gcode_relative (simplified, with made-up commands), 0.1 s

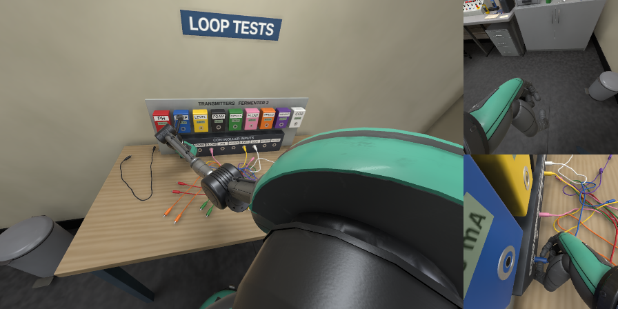R 625 -428 42, 59 -21 -78, -73 -55 -40, 2, tips 17 34 106, 18 59 108, 6 43 68, -10 41 59, -22 40 53. L 422 420 175, 37 -26 -89, -25 -95 18, 9, tips 17 -30 107, 18 -65 107, 7 -43 74, -10 -40 66, -21 -39 59. Base. Head -52 37. Camera 88 -68 558, 45 -63 -64, -78 -62 6

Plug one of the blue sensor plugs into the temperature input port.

T1 G91 G1 X0.0 Y0.0 Z0.0 A0.0 B0.0 C0.0 S10.5
T1 M100 (ring) 0.0 -0.1 1.1
T2 G91 G1 X0.0 Y0.0 Z0.0 A0.0 B0.0 C0.0 S9.7
